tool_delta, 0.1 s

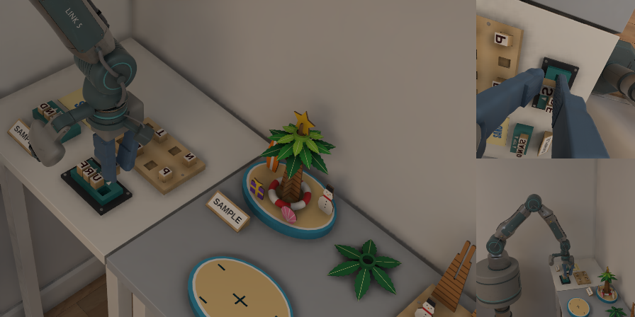R -134 1036 959, 1 100 1, -72 1 -70, 18. Camera 1928, 6 71 70, 100 -9 0

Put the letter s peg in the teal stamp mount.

R500520510499500500482
